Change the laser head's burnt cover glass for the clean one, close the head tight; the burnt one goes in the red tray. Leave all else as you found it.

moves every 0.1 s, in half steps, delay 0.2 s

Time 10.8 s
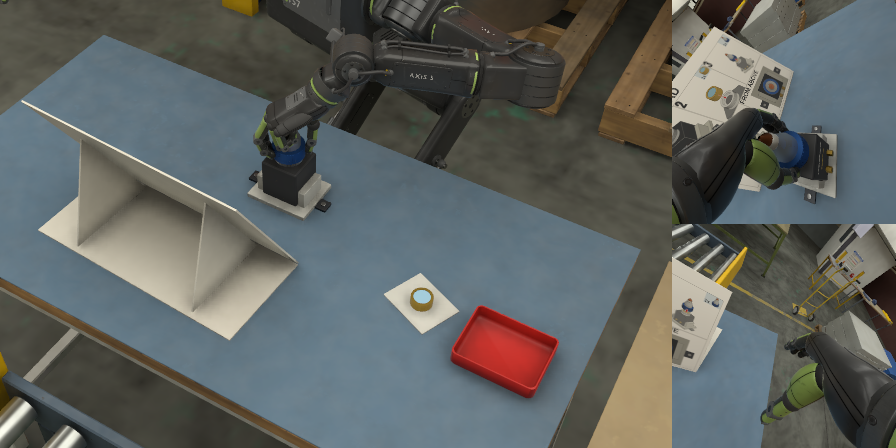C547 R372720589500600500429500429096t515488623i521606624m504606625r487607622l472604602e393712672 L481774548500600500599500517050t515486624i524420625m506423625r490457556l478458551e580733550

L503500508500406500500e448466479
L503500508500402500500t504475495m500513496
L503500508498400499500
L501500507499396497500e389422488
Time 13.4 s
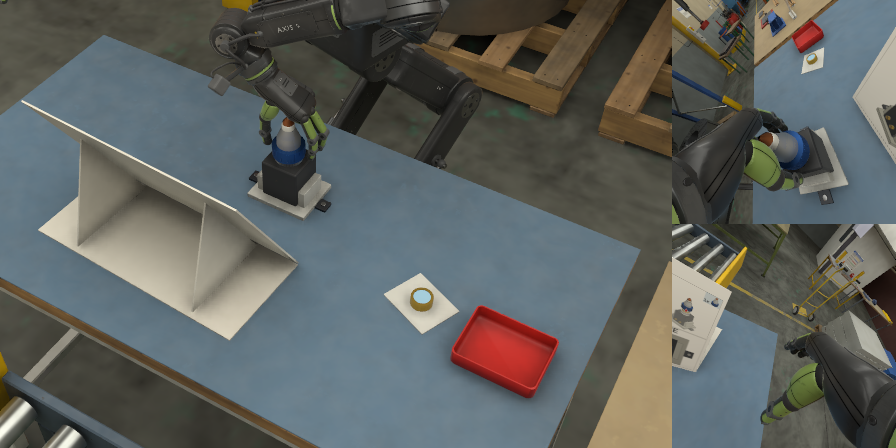C547 R372720589500600500429500429096t515488623i521606624m504606625r487607622l472604602e393712672 L482774551500600500406500534068t516495624i524412625m506412625r490459561l478460555e527700554

L503496497500598500500r500501503e547498497
L503496499500604500500r500500502l500500502
L503498499499606502500
L501500498499608502500e592530486
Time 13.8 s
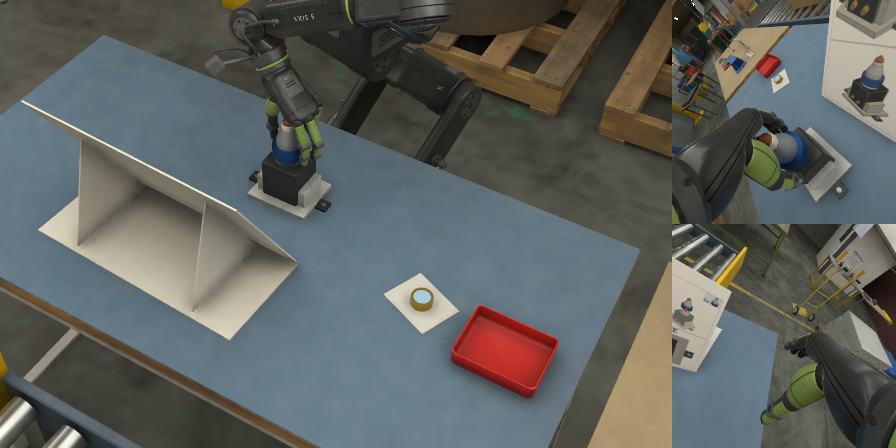C547 R372720589500600500429500429096t515488623i521606624m504606625r487607622l472604602e393712672 L482774550500600500437500577068t515495624i524412625m506412625r490461564l479461558e533699554

L501498498498606499500r500499501e603558476
L501498498498604499500
L501498498500604500500
L498498499500606500500
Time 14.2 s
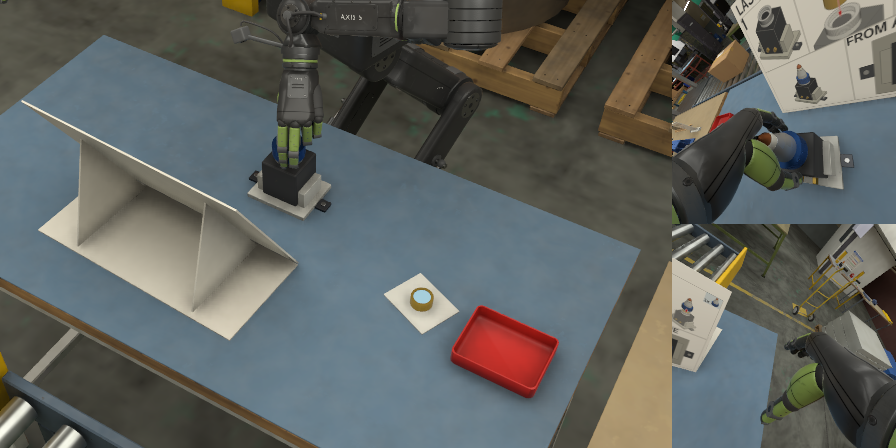C547 R372720589500600500429500429096t515488623i521606624m504606625r487607622l472604602e393712672 L482774550500600500511500599068t515495624i524412625m506412625r490460566l478461560e552707550

L498498499499604502500e594584511
L498498499499598502500
L497498501499592502500
L497498501500590500500
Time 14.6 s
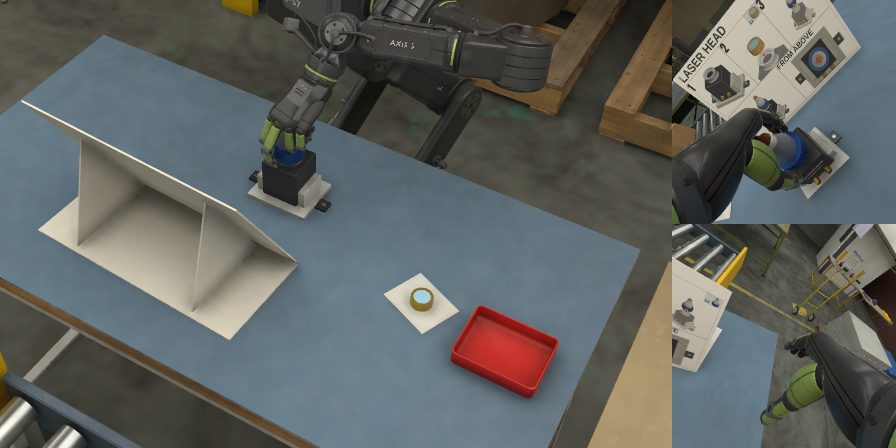C547 R372720589500600500429500429096t515488623i521606624m504606625r487607622l472604602e393712672 L482774549501600500577500564068t515495624i524412625m506412625r490460566l478461560e574725549

L497498501500588500500
L497498501502588501500
L497496503500588500500
L498498504500594500500
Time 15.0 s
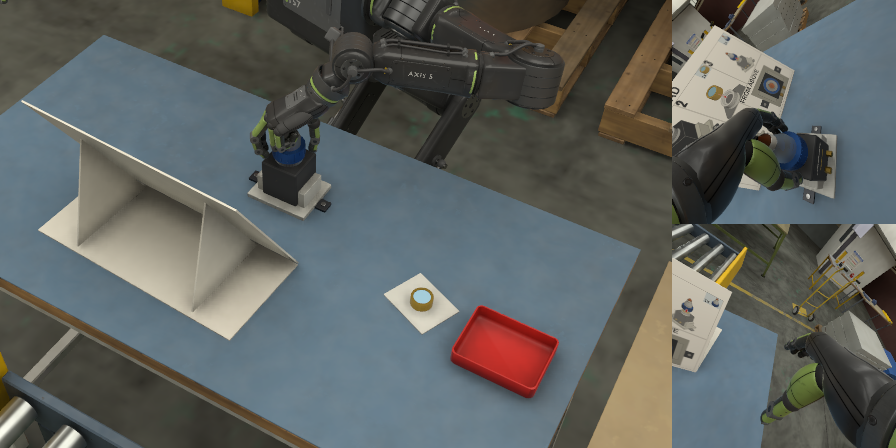C547 R372720589500600500429500429096t515488623i521606624m504606625r487607622l472604602e393712671 L481775549501600500600499503068t515495624i524412625m506412625r490460566l478461560e580734550

L498498504499600502500e443478475
L498498505499606502500
L498496505498608499500
L499498508500608500500e405480473
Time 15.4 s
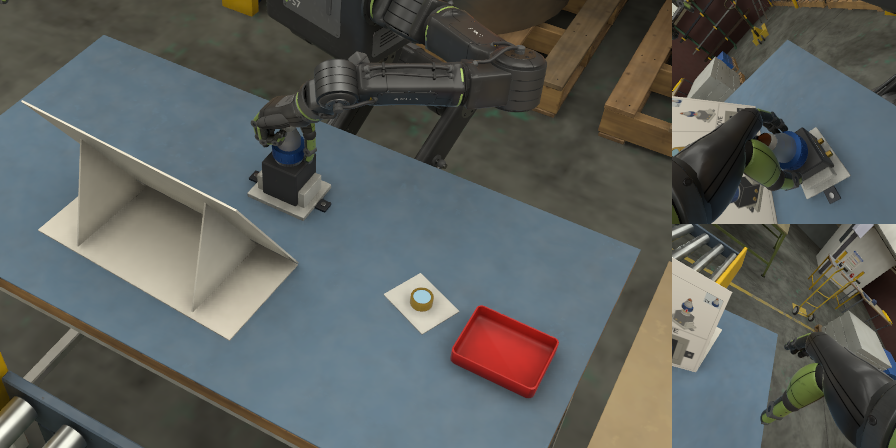C547 R372720589500600500429500429096t515488623i521606624m504606625r487607622l472604602e393712672 L481774549500600500578500438068t515495624i524412625m506412625r490460566l478461560e572732546

L499498508500608500500e404482479
L501498507498606499500e406486485
L501498507498606499500
L502498505498606499500e415492495
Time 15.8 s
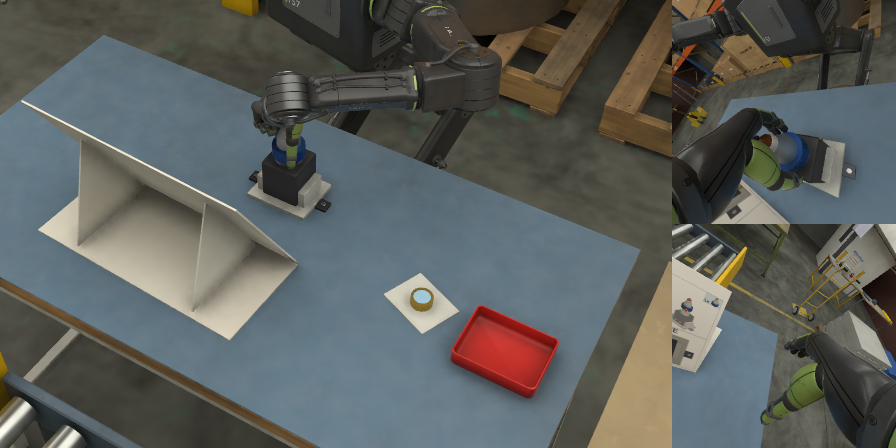C547 R372720589500600500429500429096t515488623i521606624m504606625r487607622l472604602e393712672 L480774550500600500511500401068t515495624i524412625m506412625r490460566l478461560e554728541

L503500503498606499500
L503498503498580499500e448490503
L501498503498538499500
hold
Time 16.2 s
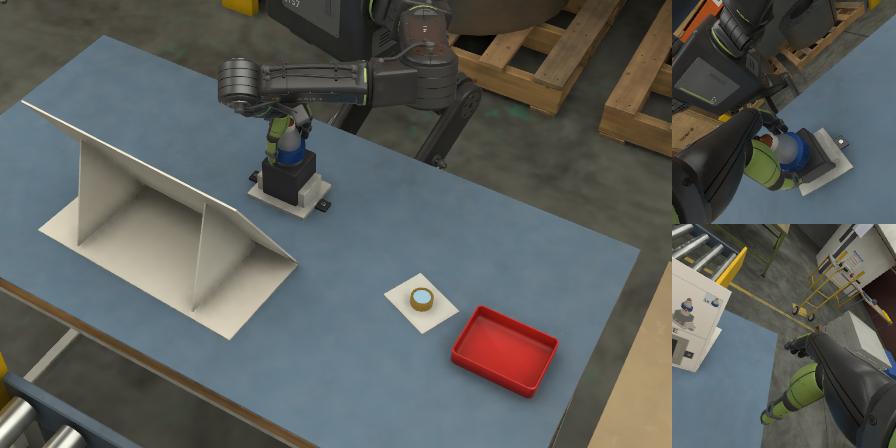C547 R372720589500600500429500429096t515488623i521606624m504606625r487607622l472604602e393712672 L480774551500600501439500421068t515495624i524412625m506412625r490460566l478461560e537726540

hold
hold
hold
Lt500493500i500507500m500507500
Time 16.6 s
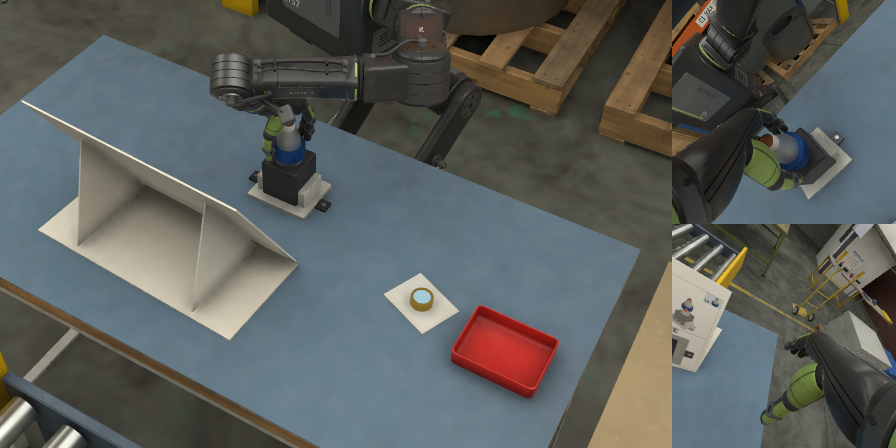C547 R372720589500600500429500429096t515488623i521606624m504606625r487607622l472604602e393712672 L481774551500600500432500427068t515495624i524412625m506412625r490460566l478461560e534725540

Lt500497500i500502500m500502500
Lt500486499i500507500m500507499r500500498l501500498
Lt500496500i500505500m500505500r499500500l501500500
Lt500501500i500505500
Lt500499500i500501500m500501501r500500501l500500501
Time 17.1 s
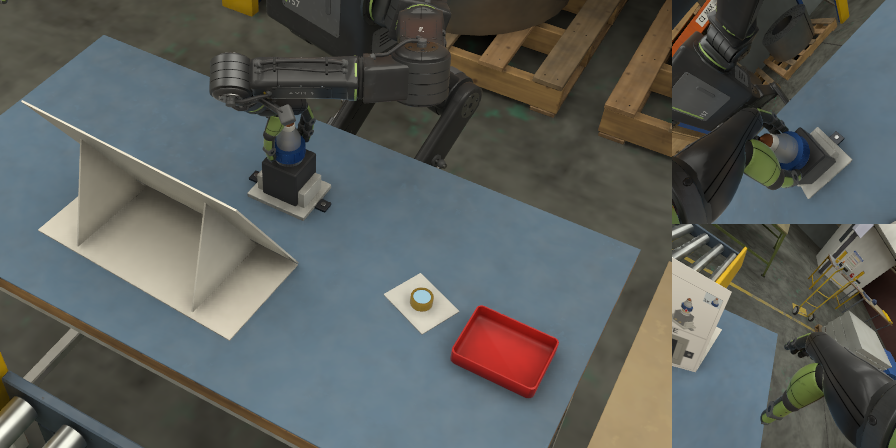C547 R372720589500600500429500429096t515488623i521606624m504606625r487607622l472604602e393712672 L480774551500600500432500427059t515490624i524416625m506416625r490460566l479461560e534725540

Lt500486498i499506499m500504499r500500499l500500499
Lt501473496i499511499m500509498r500500497l500500497
L502498501500490500500t502468494i499515498m500513497l501500497
L502498501500452500500t502472495i499514498m500509498r500500497
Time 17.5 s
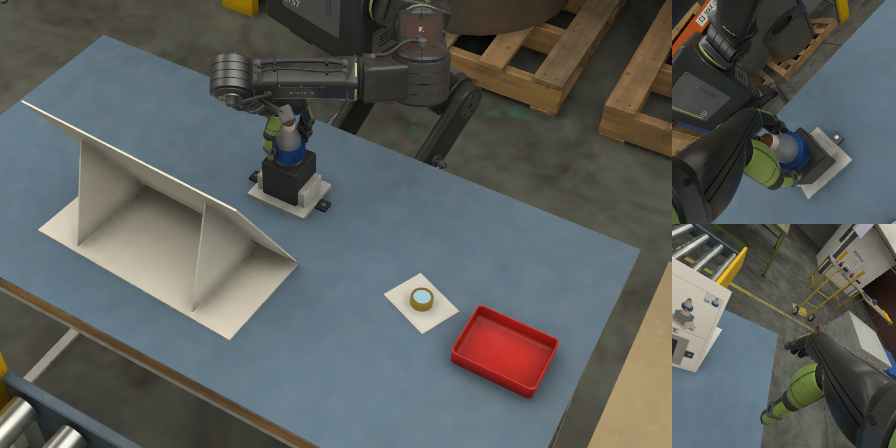C547 R372720589500600500429500429096t515488623i521606624m504606625r487607622l472604602e393712672 L480774551500600500432500426054t515489624i524420625m506421625r490460566l479461560e534725540

L502498501500414500500t503474495i499515498m499510498r500500497l501499497e551506499
L503498499500396500500t504478496i499512498m499508498
L503498499500392500500t504481497i499510499m500507499r500500497e583506506
L502498501502392501500t504483498i499509499m500505499r500499497l500500498
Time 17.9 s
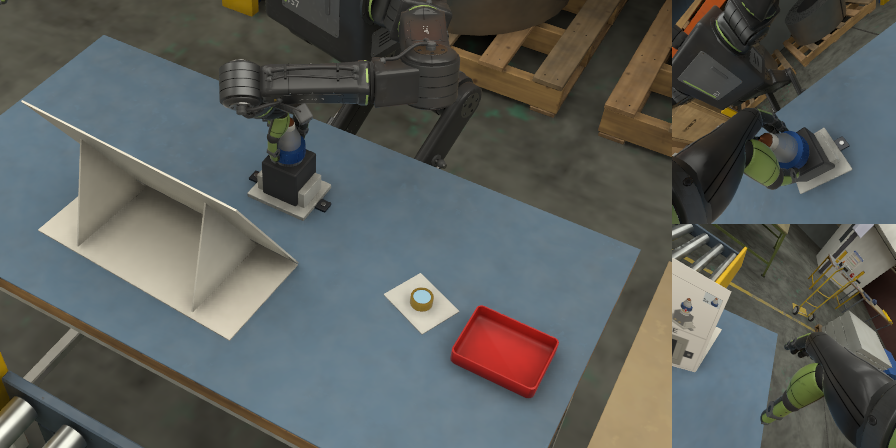C547 R372720589500600500429500429096t515488623i521606624m504606625r487607622l472604602e393712672 L480774550500600499459499409050t514487624i524420625m506423625r490460562l479461556e539726540

L503498499502392501500t504484498i499508499m500504499l500500498
L503498499502390501500t504485498r500499497l500500498e595516522
L503498499500390500500t505486498i499507499m500504499l500499498
L504498502499392502500t505487499r500499498
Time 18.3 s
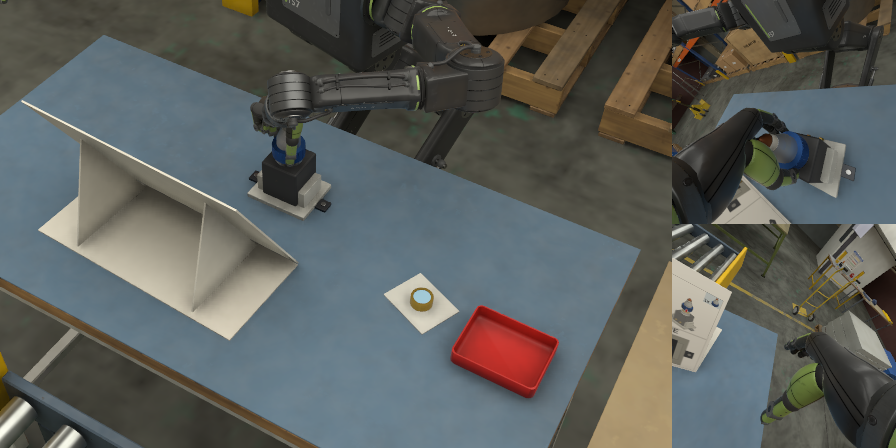C547 R372720589500600500429500429096t515488623i521606624m504606625r487607622l472604602e393712672 L480774550500600499535499406051t513487624i524420625m506423625r490459559l479460553e558728541

L504498502501394503500t504486499i499509499
L504498502501400503500e556516527
L503498503502406501500t504485498m500505499r499498499l500499499
L502498505500410500500
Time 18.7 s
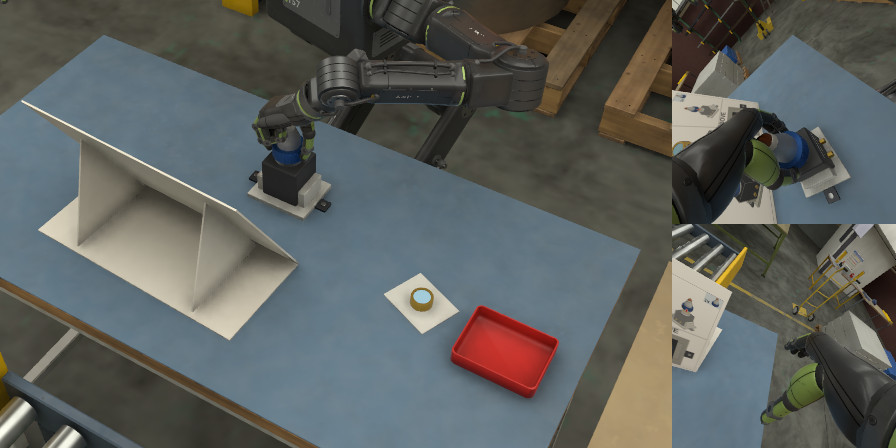C547 R372720589500600500429500429096t515488623i521606624m504606625r487607622l472604602e393712672 L481774549500600499591499459051t514487624i524420625m506422625r490458556l478459551e575733547

L502500505500412500500
L502500505500408500500
L502500505500406500500
L502498505500402500500i499510499e445462480
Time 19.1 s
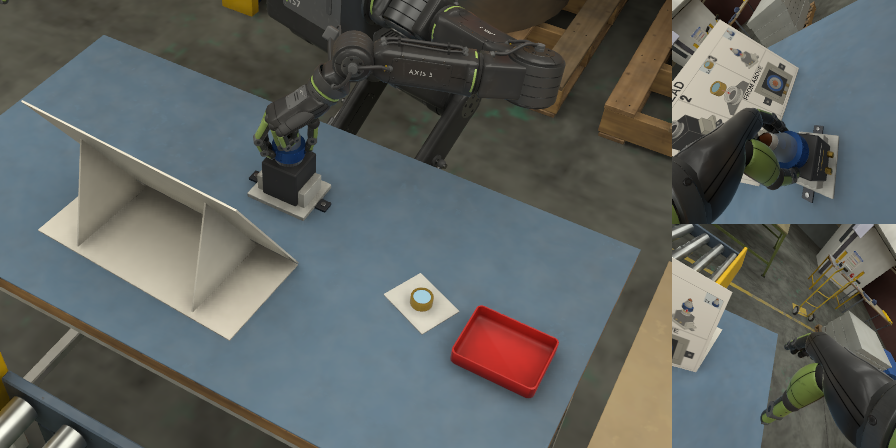C547 R372720589500600500429500429096t515488623i521606624m504606625r487607622l472604602e393712672 L481774548501600500599499516051t515487624i524420625m506422625r490457556l478458551e580733550

L501498507500396500500
L501500507500394500500
L499500506498394499500e391422489
L499500506498392499500e385418504
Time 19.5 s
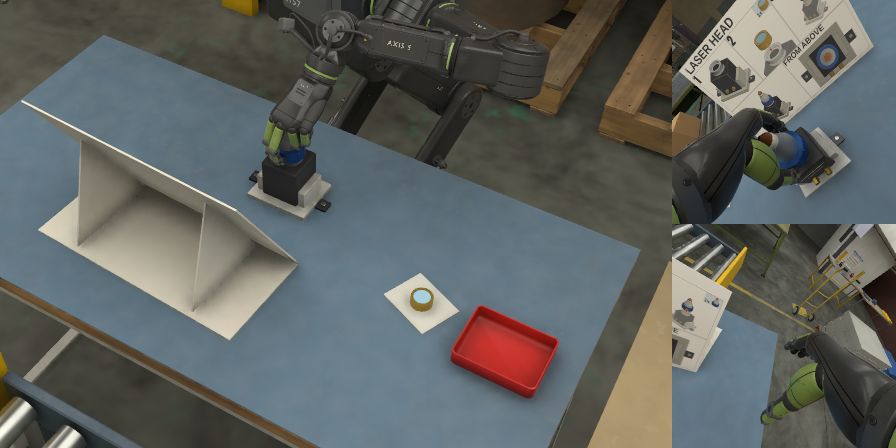C547 R372720589500600500429500429096t515488623i521606624m504606625r487607622l472604602e393712672 L482774549500600501557499582051t515487624i523420625m506422625r490457555l478458551e570725547

L499498506498390499500
L500498504500392500500e397456511
L498500504501394498500e408458520
L498500504501392498500e419460525
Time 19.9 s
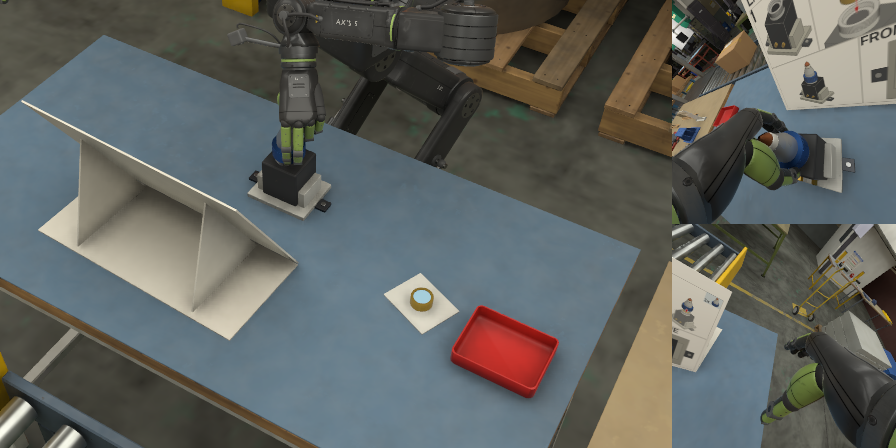C547 R372720589500600500429500429096t515488623i521606624m504606625r487607622l472604602e393712671 L482774550500600500482500598051t515487624i523420625m506422625r490457555l478458551e547710547

L498498504500392500500e432470525
L498498504500402500500e446470528
L499498502498440499500
hold
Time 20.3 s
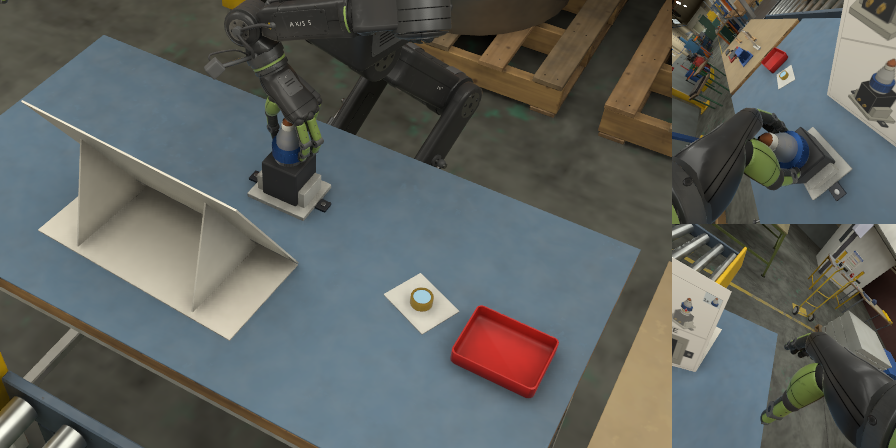C547 R372720590500600500429500429096t515488623i521606624m504606625r487607622l472604602e393712672 L482774551500600500418500557051t515487624i523420625m506422625r490457555l478458551e531702552

L502498501500496500500
hold
Lt502489499i499507499m500504499
Lt500497500i500502500m500501500
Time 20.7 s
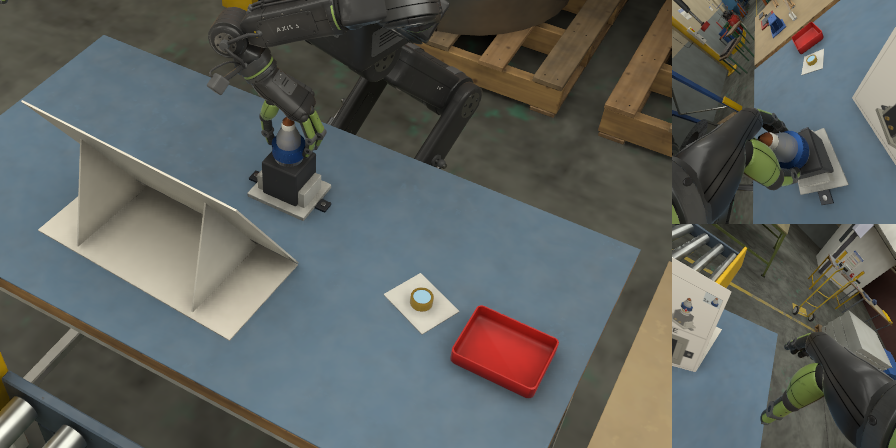C547 R372720589500600500429500429096t515488623i521606624m504606625r487607622l472604602e393712672 L482774551500600500406500534051t515487624i523420625m506422625r490457555l478458551e527700554

Lt500501500i500499500m500499500
Lt500503500i500497500m500496500
Lt500505500i500495500m500493500
Li500494500m500493500r500501502l500501501
Li500497500r500502506l501502505
Lt500501500r500502505l500502504
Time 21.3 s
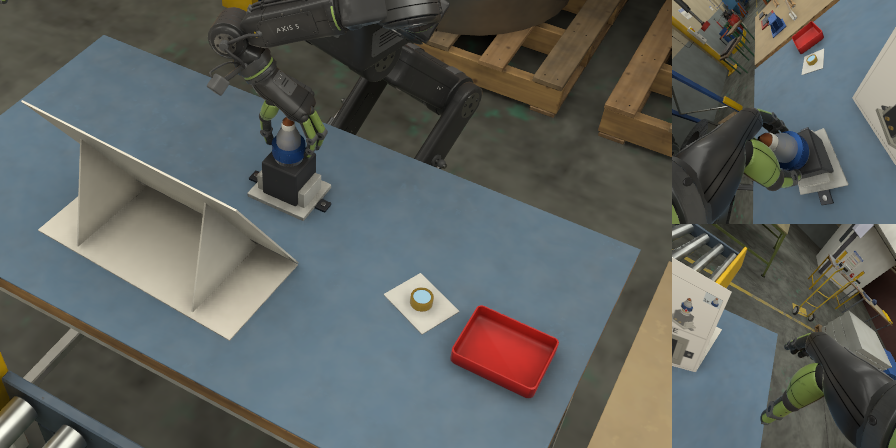C547 R372720589500600500429500429096t515488623i521606624m504606625r487607622l472604602e393712672 L482774551500600500406501534060t515491624i523416625m506417625r490457556l478458551e527700554

L502498501500510500500i500501500r500502507l501502506
L503500499500548500500t500499500e517494501
L503500499500586500500r500501505l501500504
L504498500499602502500r500500502l501500502
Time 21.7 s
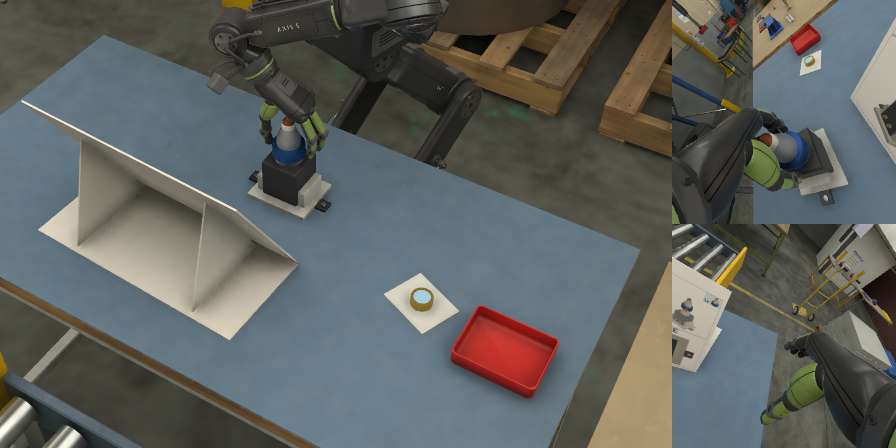C547 R372720589500600500429500429096t515488623i521606624m504606625r487607622l472604602e393712672 L482774550500600500408501540064t515493624i524414625m506414625r490460562l478461556e527700554

L504498500499606502500e572508490
L503496499500606500500l500500501
L501498498500606500500
L501500498500606500500e609570476
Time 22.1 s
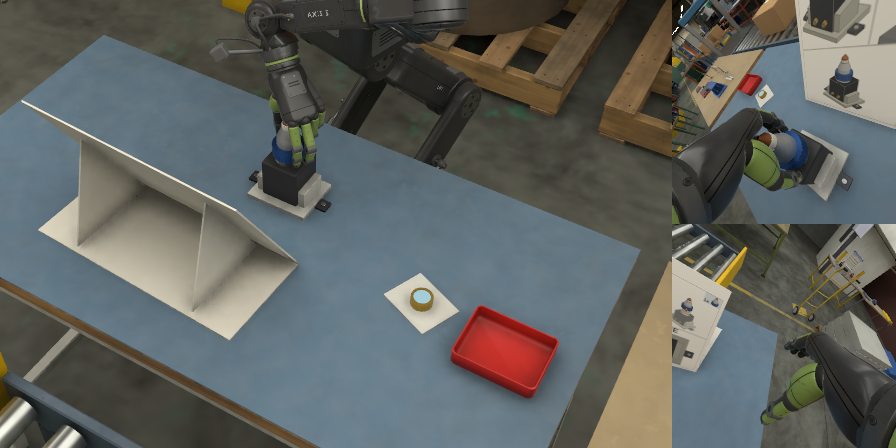C547 R372720590500600500429500429096t515488623i521606624m504606625r487607622l472604602e393712672 L482774550500600500461500592063t515492624i524414625m506414625r490460566l479461559e539700553

L501498498498606499500
L501498498498604499500
L500498500499604502500
L500498500499600502500
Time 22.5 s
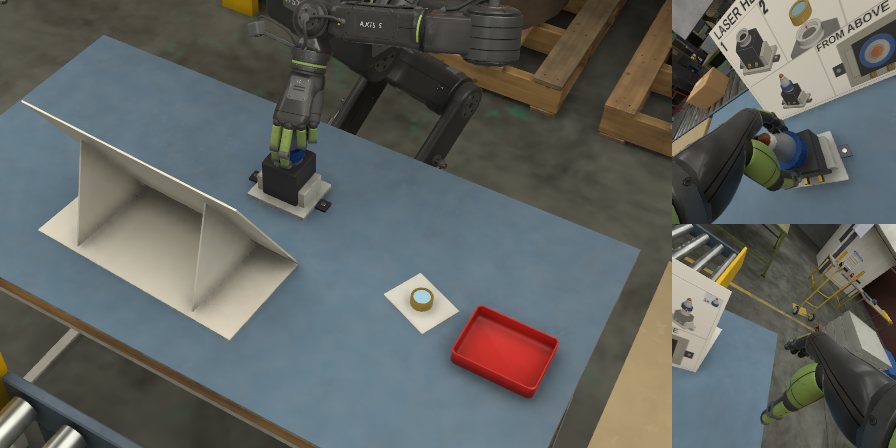C547 R372720589500600500429500429096t515488623i521606624m504606625r487607622l472604602e393712672 L482774549501600500537500593063t515492624i524414625m506414625r490460566l478461560e561713549

L498498499500596500500
L496498500500592500500
L497498501500590500500
L497498501500588500500
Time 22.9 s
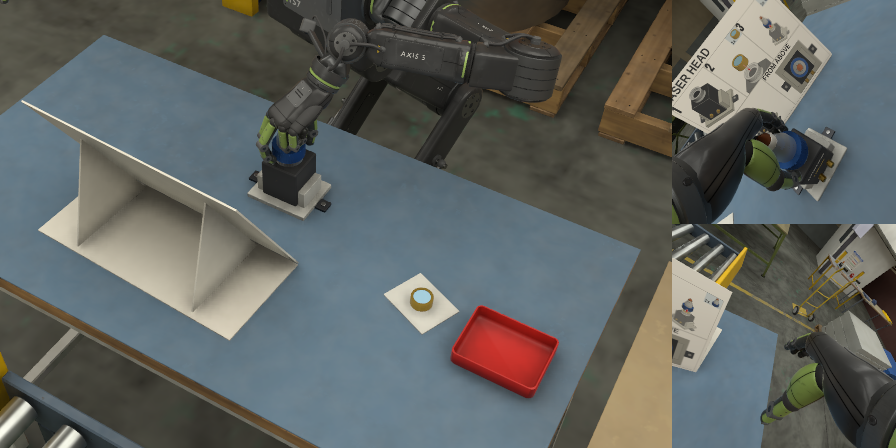C547 R372720589500600500429500429096t515488623i521606624m504606625r487607622l472604602e393712672 L481774549501600499590500544063t515492624i524414625m506414625r490460566l478461560e578730550

L497498503502588501500
L498498504502590501500e473488486
L498496504499596502500
L498496504497602501500
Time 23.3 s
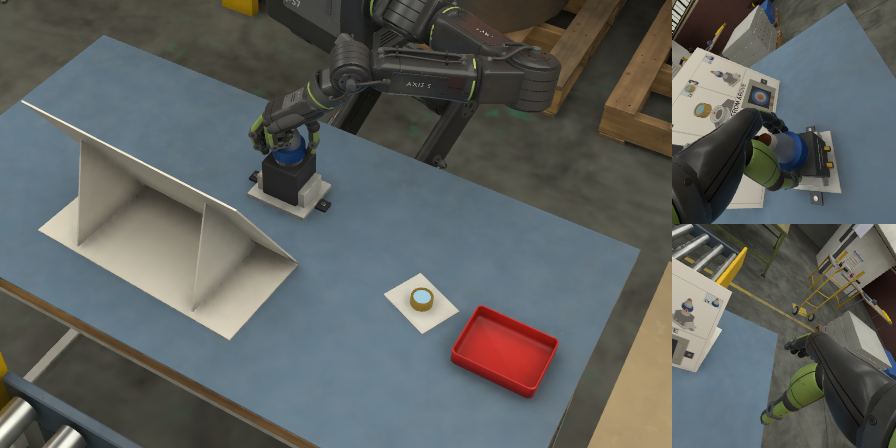C547 R372720589500600500429500429096t515488623i521606624m504606625r487607622l472604602e393712672 L481774549501600500598499481063t515492624i524414625m506414625r490460566l478461560e579734549

L498498505500608500500
L497498507500608500500e410478471
L497498507500606500500e408478477
L499498506498606499500e405482482
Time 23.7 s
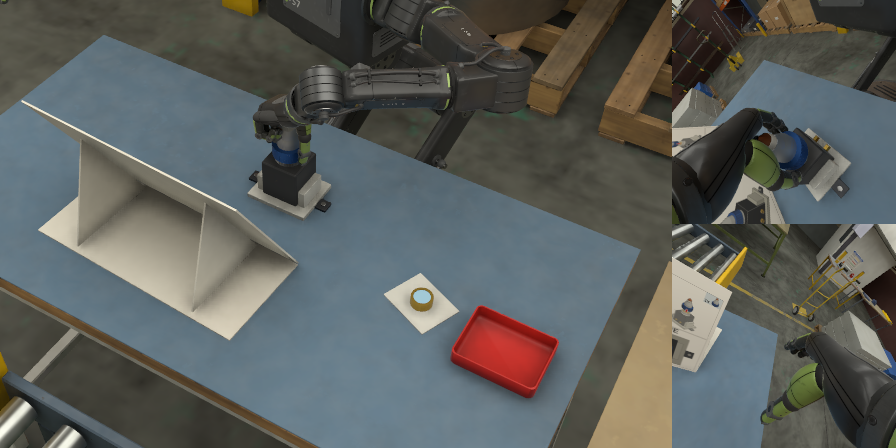C547 R372720589500600500429500429096t515488623i521606624m504606625r487607622l472604602e393712672 L481774549500600500558500418063t515492624i524414625m506414625r490460566l478461560e566731544

L501498507498608499500
L502498505498606499500e411488493
L505500504498606499500
L505500504498598499500e434492501
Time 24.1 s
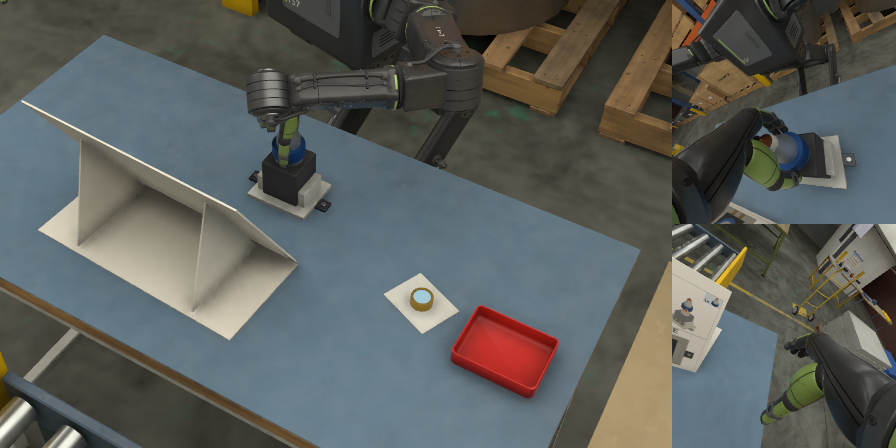C547 R372720589500600500429500429096t515488623i521606624m504606625r487607622l472604602e393712672 L480774550500600500483500401063t515492624i524414625m506414625r490460566l478461560e547727540

L503498503498562499500
L501498503498524499500
hold
hold
